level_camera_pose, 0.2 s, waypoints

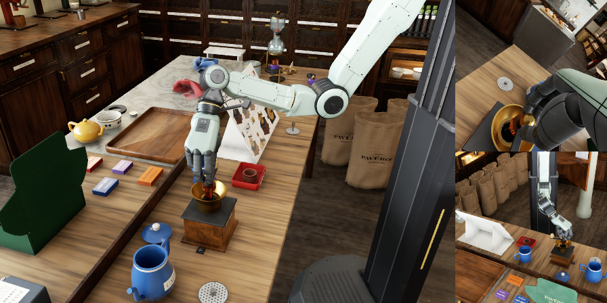R -54 599 873, 0 100 0, -28 0 -96, 17, tips 19 38 148, 31 74 150, 8 73 149, -13 49 71. Base. Camera 817, 0 52 86, 100 0 0
R487650468500600500472500404017t500500500i500500500m500500500r500500500 B500500500

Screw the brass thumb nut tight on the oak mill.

R487650468499600500442499419002t501513497i499493498m500493497r500501498
